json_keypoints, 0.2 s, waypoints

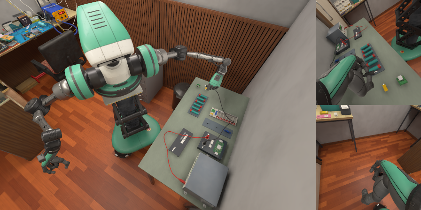R 401 -445 134, 46 17 -87, -13 -96 -26, 37, tips 15 11 114, 15 83 114, 6 44 74, -10 40 66, -22 39 59. L 247 606 83, -17 -1 -99, -57 82 9, 2, tips 19 -34 106, 18 -57 107, 6 -45 63, -10 -43 56, -22 -41 51. Base. Camera 758 -49 945, -51 23 -83, 43 90 -2
{"right": {"points": [345.9, -465.7, 238.3, 404.7, -417.4, 141.2, 397.4, -472.4, 126.4], "thumb": [15.0, 10.9, 113.5], "index": [14.9, 83.0, 114.0], "middle": [5.9, 43.7, 74.4], "ring": [-9.5, 40.5, 65.7], "little": [-21.6, 39.5, 59.3]}, "left": {"points": [266.7, 607.1, 201.1, 240.5, 615.1, 83.7, 253.2, 596.7, 81.8], "thumb": [18.7, -33.8, 106.2], "index": [18.5, -57.3, 107.5], "middle": [6.3, -45.1, 62.5], "ring": [-9.9, -42.8, 56.2], "little": [-21.8, -41.5, 50.8]}, "base": [0.0, 0.0, 0.000]}

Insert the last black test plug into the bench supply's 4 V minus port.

{"right": {"points": [346.0, -465.9, 238.3, 404.8, -417.6, 141.2, 397.6, -472.6, 126.4], "thumb": [15.0, 11.2, 113.4], "middle": [5.9, 43.7, 74.5], "ring": [-9.6, 39.9, 65.3], "little": [-21.3, 39.5, 58.7]}, "left": {"points": [266.7, 591.4, 218.8, 250.7, 604.8, 100.1, 264.0, 589.9, 98.4], "thumb": [19.0, -37.9, 104.2], "index": [19.8, -52.5, 105.7], "middle": [6.4, -44.3, 63.2], "ring": [-10.0, -43.0, 56.1], "little": [-21.3, -41.1, 51.4]}}
